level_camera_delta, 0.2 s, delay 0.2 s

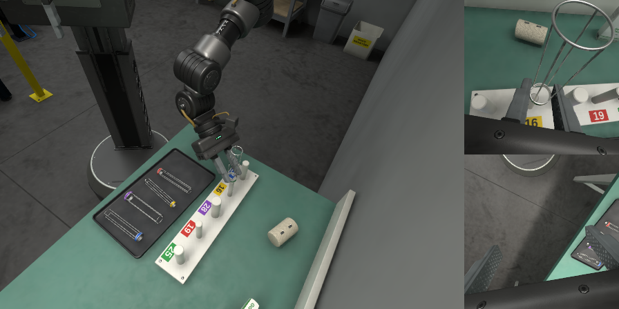R -424 315 565, 0 100 0, 99 0 13, 110. L 52 552 369, 49 68 -54, -74 0 -67, 27. Camera 679, 8 78 62, 100 -10 0

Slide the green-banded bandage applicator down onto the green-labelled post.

R500500500 L458486433500503500496
